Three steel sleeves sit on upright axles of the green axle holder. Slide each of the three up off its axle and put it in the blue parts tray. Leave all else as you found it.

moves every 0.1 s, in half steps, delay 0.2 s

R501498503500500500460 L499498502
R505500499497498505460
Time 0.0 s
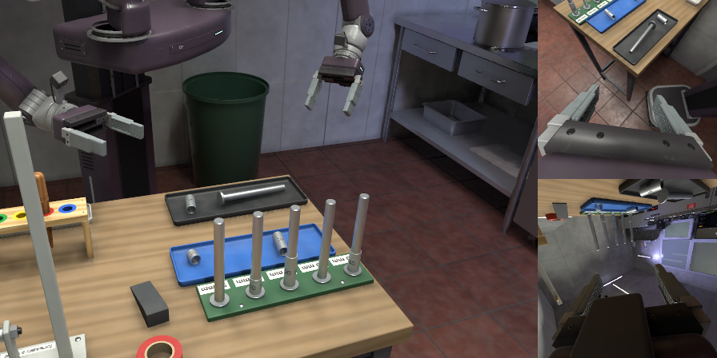C530 R436604463589507454545506589094e355539474 L539610526467573440420511558094e532505573

R513504494493496515470
R524508487491490527500 L502500501
R533512480485484537500
R537514478480480544500
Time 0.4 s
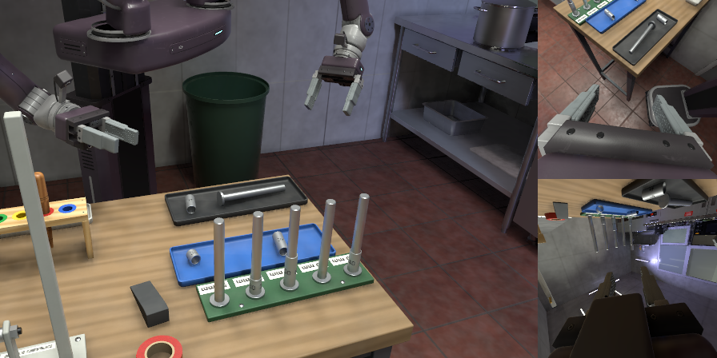C530 R439605461589515457541514590046e359536467 L539610527467573440420511558094e532505573

R537512478478476545500
R535510481475474546500
R532510482472472544500e598440454 Le500498500
R530510481471472541500
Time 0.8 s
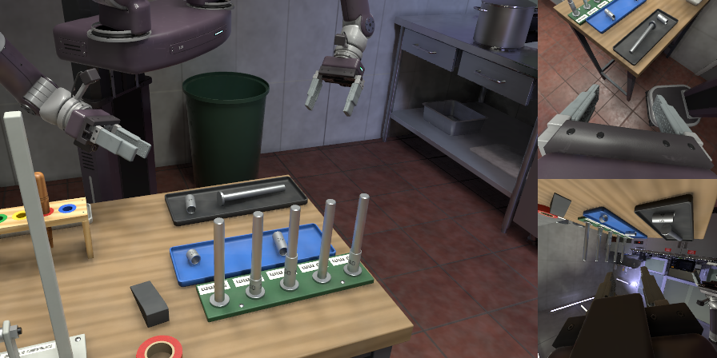C530 R447608456587538469515539591046e378524451 L539610526467573440420511558094e532505573

R529510482470472538500
R530508481468470537500
R528508480468470537500e598454491 Le500498500
R528508480467470536500
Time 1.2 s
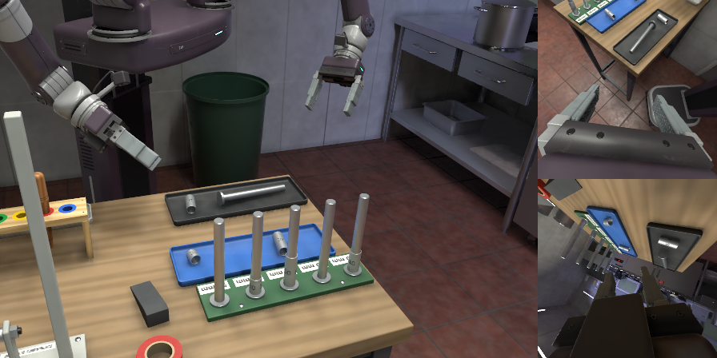C530 R453611452579557477481558579046e399513444 L539610526467573440420511558094e532505573

R528506480466470533500
R531506476465470535500
R532506475466470533500
R534506474466470533500
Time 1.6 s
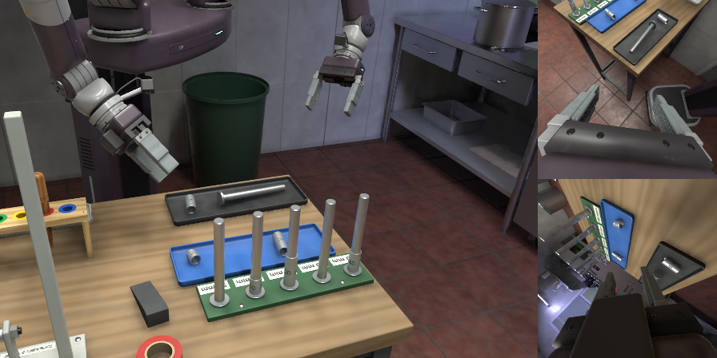C530 R460614446567571477448566554046e419505444 L539610526467573440420511558094e532505573

R534506474466472533500
R535506472463472534500
R536506470463470534500
R540506468465470535500
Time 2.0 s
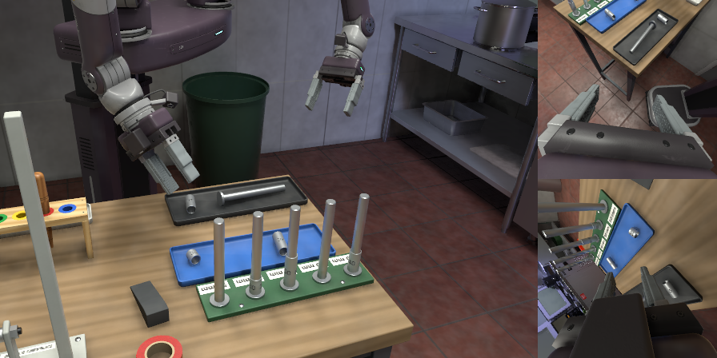C530 R467616440553579471423560522046e438501448 L539610526467573440420511558094e532505573

R542506465465472535500
R546506462465474535500
R551508458464476537500
R554508453463478538500
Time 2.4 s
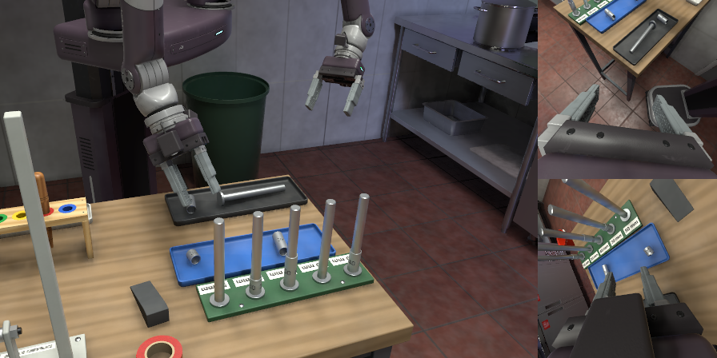C530 R477618432539583460408538489046e454500454 L539610526467573440420511558094e532505573

R561508448465480539500
R558508453473486533500
R545506464481492524500
R525502478489496514500
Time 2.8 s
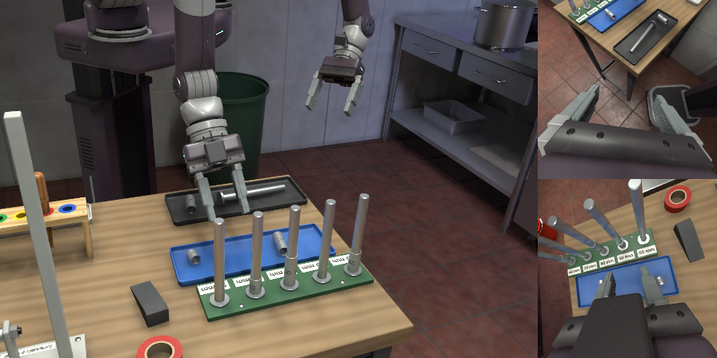C530 R490621421524580445405507469046e469505460 L540610526467573440420511558094e532505573

R510498492
hold
hold
hold
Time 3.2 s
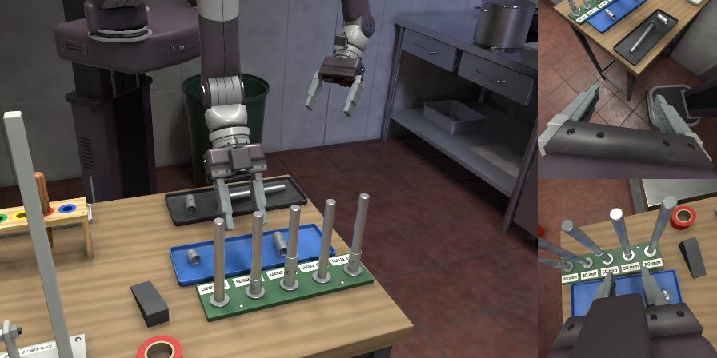C530 R494621418520579442406500467046e472507462 L539610526467573440420511558094e532505573

hold
hold
R496498502
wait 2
R498500499
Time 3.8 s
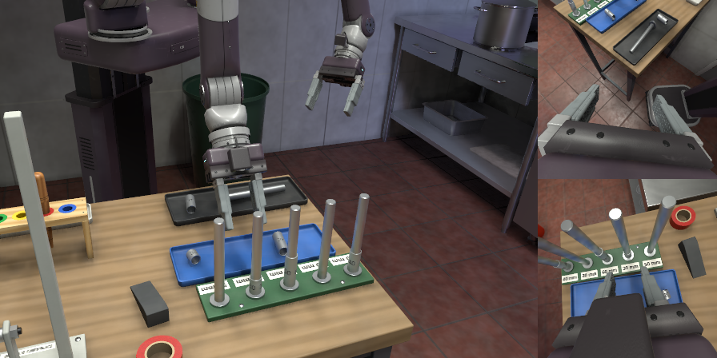C530 R493621418520579442406500467046e472507462 L539610526467573440420511558094e532505573

R501514487497500498500
R505532468492500498500
R512552449490498497500
R516564438489498496500
R515556448489498496500
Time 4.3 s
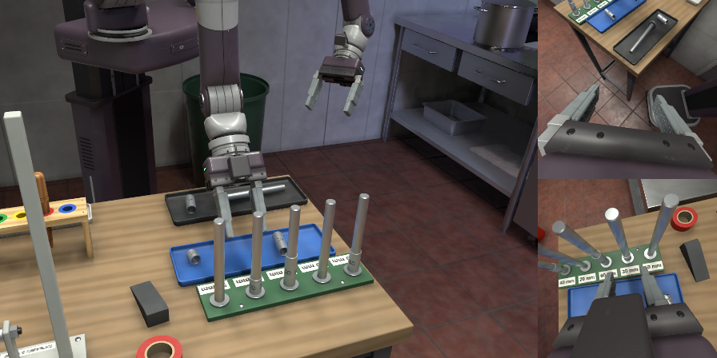C530 R494626413521577439406500467046e473516457 L539610527467573440420511558094e532505573

R512536465492498498500
R505516484
hold
hold
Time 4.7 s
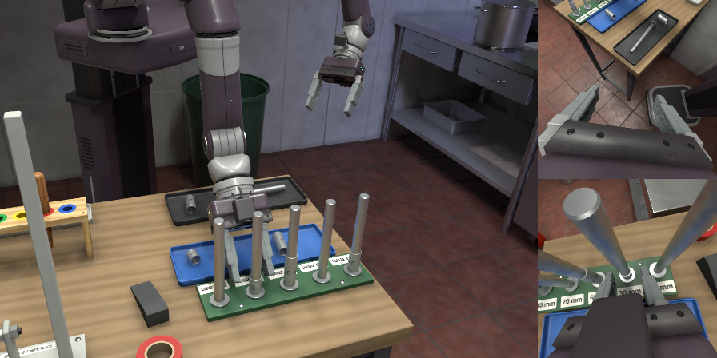C530 R498637402523572435406499466046e473528454 L539610526467573440420511558094e532505573

hold
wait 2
R502496501
hold
hold
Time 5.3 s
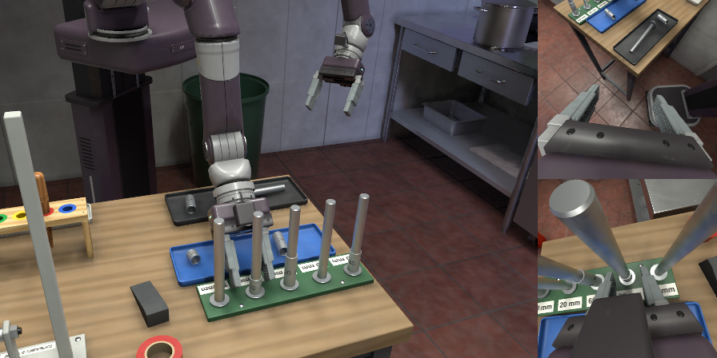C530 R497638402524572435406500465046e473528454 L539610526467573440420511558094e532505573

hold
R501498503498500499469
R502498504
hold
hold
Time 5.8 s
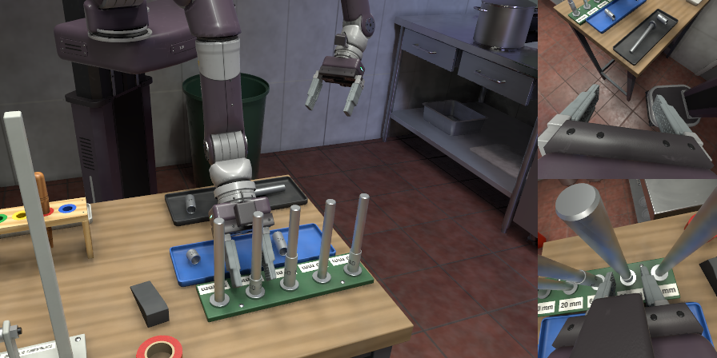C530 R498637402524572435406500466041e473528454 L539610526467573440420511558094e532505573

hold
hold
R501478503
R499454502501500498500
R499432502 L498498503
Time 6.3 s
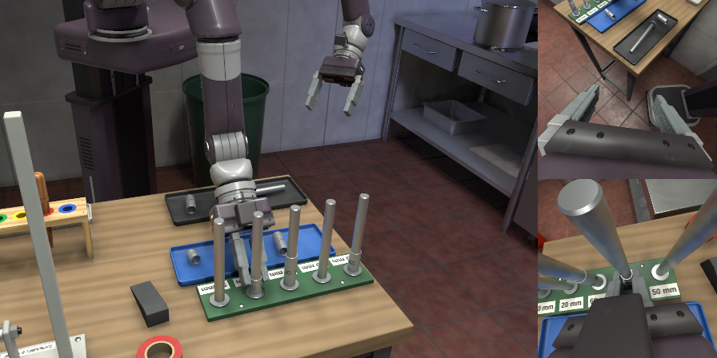C530 R498636402524572435406500466019e473527454 L539610526467573440420511558094e532505573

R499418502
R501412503
R500412504
R499412502
